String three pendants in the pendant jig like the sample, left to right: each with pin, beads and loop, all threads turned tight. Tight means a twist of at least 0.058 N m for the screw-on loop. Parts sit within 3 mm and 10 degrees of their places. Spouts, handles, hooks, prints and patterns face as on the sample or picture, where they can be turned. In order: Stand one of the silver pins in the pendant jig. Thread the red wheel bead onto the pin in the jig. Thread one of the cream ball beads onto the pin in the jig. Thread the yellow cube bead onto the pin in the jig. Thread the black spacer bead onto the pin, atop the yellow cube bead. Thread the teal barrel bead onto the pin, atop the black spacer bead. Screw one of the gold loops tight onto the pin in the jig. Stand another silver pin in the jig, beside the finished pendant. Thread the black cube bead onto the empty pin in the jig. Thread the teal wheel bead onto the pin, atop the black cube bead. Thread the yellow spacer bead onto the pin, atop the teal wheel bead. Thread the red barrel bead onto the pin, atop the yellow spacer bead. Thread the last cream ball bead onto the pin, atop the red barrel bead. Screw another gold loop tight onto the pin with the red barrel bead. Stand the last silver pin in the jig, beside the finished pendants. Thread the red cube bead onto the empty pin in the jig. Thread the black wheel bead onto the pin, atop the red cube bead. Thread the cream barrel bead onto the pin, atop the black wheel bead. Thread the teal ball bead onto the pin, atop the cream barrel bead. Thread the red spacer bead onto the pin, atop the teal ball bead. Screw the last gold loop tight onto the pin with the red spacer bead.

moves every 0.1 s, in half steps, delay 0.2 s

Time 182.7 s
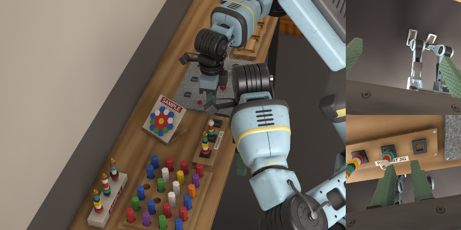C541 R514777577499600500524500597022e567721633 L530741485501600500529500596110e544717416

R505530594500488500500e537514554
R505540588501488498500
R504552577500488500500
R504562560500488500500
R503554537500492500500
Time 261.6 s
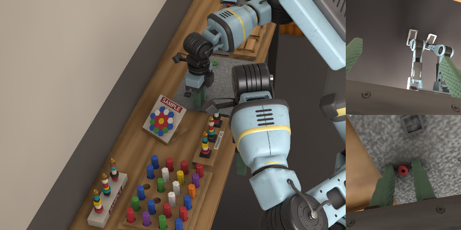C541 R506804610500600500542500591025e573737645 L530741485501600500529500596110e544717416

hold
hold
R500500500500500500496
R500500500500500500505
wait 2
R500488500
R501472498
R506450489500498500500
R510432476500496500500e503462499
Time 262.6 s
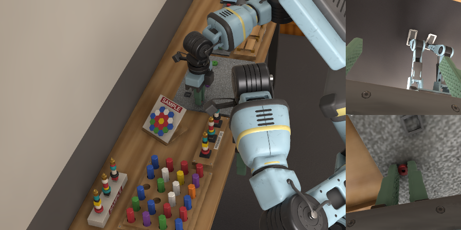C541 R506802610500600500542500591014e573737645 L530741485501600500529500596110e544717416

R519426456500492500500e497452491
R527432437500490500500e497458489
R530442428500490500500
R532450422501490498500
R532464428501490498500
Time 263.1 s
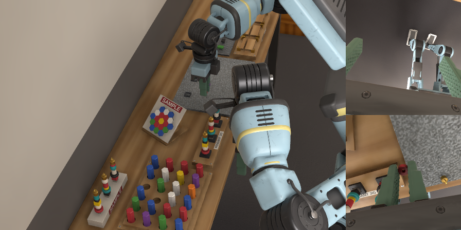C541 R511784599499600500536500593014e573727644 L530741485501600500529500596110e544717416

R526476439500492500500
R517494459498494499500
R509508480
R502508492
hold
